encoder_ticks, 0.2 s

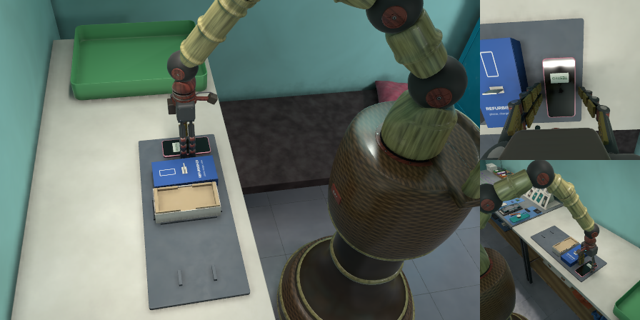R joints 26 42 18 87 0 33 -24, 595 -268 35, 0 0 -100, -3 -100 0, 82. Torso joints 247. Camera 710 718 1003, -20 -66 -72, -97 22 6
2339,2521,2257,3043,2053,2419,1774,82,247

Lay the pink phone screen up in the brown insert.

2339,2525,2258,3040,2053,2415,1775,82,247
